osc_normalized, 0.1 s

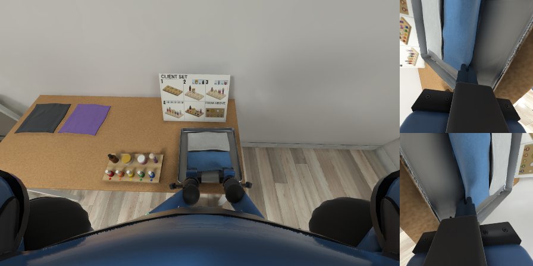R 359 -137 31, 67 1 -75, 75 2 67, 4. L 357 39 31, 67 1 -74, -74 -1 -67, 5. Base. Head 0 58. Camera 99 0 827, 53 0 -85, 0 -100 0

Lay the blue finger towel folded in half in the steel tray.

[0.000, 0.000, 0.000, 0.000, 0.000, 0.000, 0.50, -0.001, -0.001, 0.003, 0.000, 0.000, 0.000, 0.50, 0.000, 0.000, 0.000, 0.000, 0.000]
